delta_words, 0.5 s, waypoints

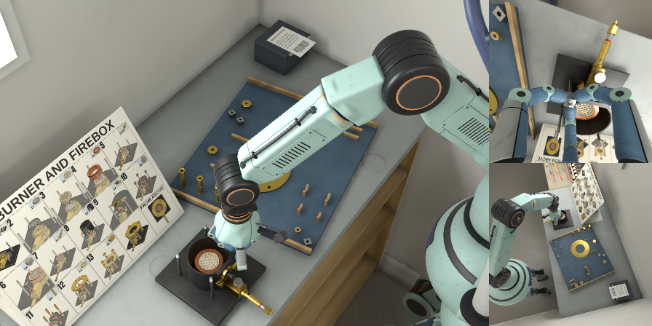R -16 1140 676, 0 100 2, -79 1 -61, 13, tips 0 -15 132, 14 7 132, -12 7 132. Base. Camera 1229, 0 78 62, 100 0 0

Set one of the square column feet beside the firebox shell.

R right 0 open 19t500490500i508505501m491505500
